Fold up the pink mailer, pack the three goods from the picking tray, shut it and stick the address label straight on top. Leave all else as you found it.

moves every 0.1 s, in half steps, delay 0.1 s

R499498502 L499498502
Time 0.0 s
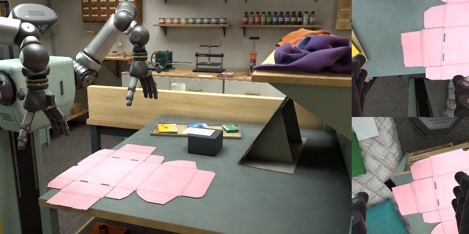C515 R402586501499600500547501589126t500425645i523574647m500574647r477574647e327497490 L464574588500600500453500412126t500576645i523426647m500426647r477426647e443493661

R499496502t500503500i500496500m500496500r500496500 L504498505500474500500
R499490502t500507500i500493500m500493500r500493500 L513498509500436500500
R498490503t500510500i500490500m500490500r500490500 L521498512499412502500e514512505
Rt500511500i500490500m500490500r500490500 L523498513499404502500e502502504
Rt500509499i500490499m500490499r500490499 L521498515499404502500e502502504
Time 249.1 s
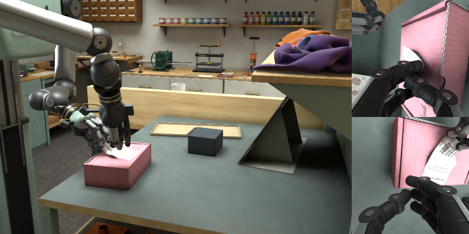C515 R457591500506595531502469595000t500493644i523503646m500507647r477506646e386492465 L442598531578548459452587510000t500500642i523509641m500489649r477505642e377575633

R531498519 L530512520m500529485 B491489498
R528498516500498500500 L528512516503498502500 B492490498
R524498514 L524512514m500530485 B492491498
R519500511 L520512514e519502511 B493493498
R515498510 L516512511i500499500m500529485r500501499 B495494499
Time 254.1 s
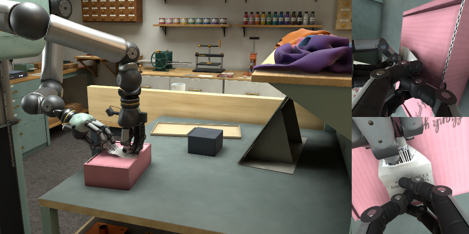C515 R463605526499600503541498591000t500497643i523493641m500508646r477496641e403502497 L444600531583548472450587503000t500495637i523508642m500482651r477504641e367575621

Rt500502498i500507503m500494499r500507503 L500494500t500523506i500484503m500498497r500485504
Rt500497500i500509504m500497500r500509504 L500496500t500530506i500483503m500498497r500482504
Ri500508504 L497498501t500533506i500484503m500499498r500484504
Rt500499500 L492500502t500525505i500489502m500500499r500486503
Rt500508496i500500501m500494499r500499500 L483496503t500504502m500501500r500490502
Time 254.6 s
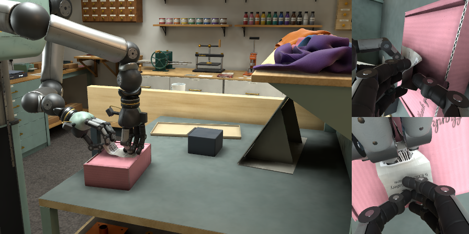C515 R463605526499600503541498591000t500493643i523499644m500507646r477503645e403502497 L444599531583549472450587503025t500522644i523487645m500480647r477486646e366575621

Rt500516491i500496498m500489496r500495497 L469496506499500494500t500495501i500496501m500502499r500497501e473498508
Rt500520488i500494497m500487495r500493496 L457494509497500491500t500492500m500504499r500501500e464498514
Rt500519489m500487495 L452494510496500488500e458496519
Rr500496499 L457496517497502483500t500501500i500496500m500497500r500498500e468498529
Rt500517491i500499500m500485495r500499500 L478498546499510480500t500506500i500493500m500493500r500494500e501504576
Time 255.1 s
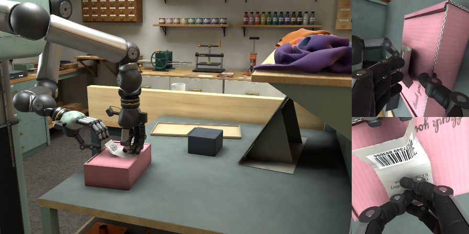C515 R463605526499600502541498591000t500497641i523493641m500508646r477497641e403502497 L434597533586542471457590501021t500521645i523482647m500482647r477481647e357574626

L505502581500520478500t500501500i500498500m500498500r500499500
L523502598499526480500t500503500i500497500m500497500r500497500
L528500604499532484500t500505500i500495500m500495500r500495500
Rt500510494i500502501m500488496r500503501 L531498606498538492500t500509500i500491500m500491500r500491500e569450686
Rt500504498i500505503m500492499r500506503 L537496605499544497500t500511500i500489500m500489500r500489500e561420687
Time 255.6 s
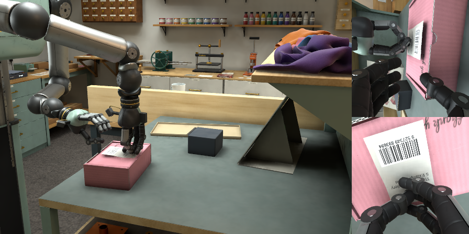C515 R463605526499600502541498591000t500498642i523493641m500509646r477496642e403502497 L437597555583527452474596508033t500526645i523476647m500476647r477475647e371569668

Rt500498500i500508504m500496500r500508504 L537494608500548500500t500512500i500488500m500488500r500489500e564392679
Rt500496501i500508504m500497501r500507504 L537492605500548500500t500513500i500488500m500488500r500488500e569376654
Ri500505502m500499501r500505502 L522494566500534500500t500513500i500488500m500488500r500488500e547412591
Rt500502499i500501501m500497501r500502501 L507498522t500512500i500489500m500489500r500488500
R495510494500500500500t500512494i500495498m500493498r500498499 L500500500i500492500
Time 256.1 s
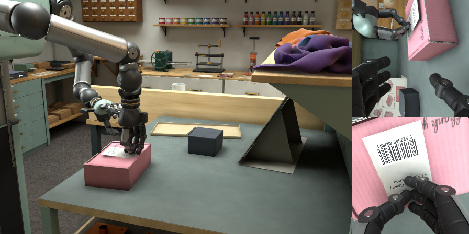C515 R463605526499600502541499591000t500493643i523501646m500506646r477503645e403502497 L445595578561527425479596517066t500542645i523459647m500459647r477458647e384547700

Rt500520489i500491495m500489496r500493497
Rt500520489m500487495
Rt500518490
R497512498t500517491i500498499
L503500499m500499500
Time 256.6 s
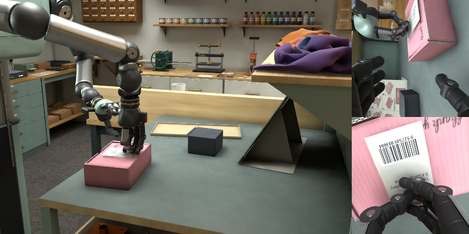C515 R463605526499600502541498591000t500497642i523493641m500508646r477496642e403502497 L445595578561526425479596517078t500548645i523453647m500453647r477452647e384547699

Rt500517491m500485495
L501500498
Rt500512493i500502501m500487496r500502501
Rt500506497i500505503m500491498r500505502
R496506499t500499499i500508504m500495499r500508503 Lt500504500i500497500m500497500r500497500
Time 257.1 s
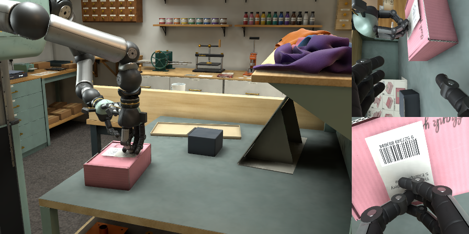C515 R463605526499600502541499591000t500497642i523494642m500508646r477498643e403502497 L445595578561526425479596517078t500549645i523453647m500453647r477452647e384547699

R496492499t500497500i500508504m500497500r500508503 Lt500507500i500493500m500493500r500494500
R495482507t500497500m500498500 Lt500510500i500490500m500490500r500491500
R495484528e507486515 Lt500512500i500489500m500489500r500489500
R493496539 Lt500512500i500489500m500489500r500488500
R493514524t500507497i500498499m500494498r500498499 Lt500512500i500489500m500489500r500488500
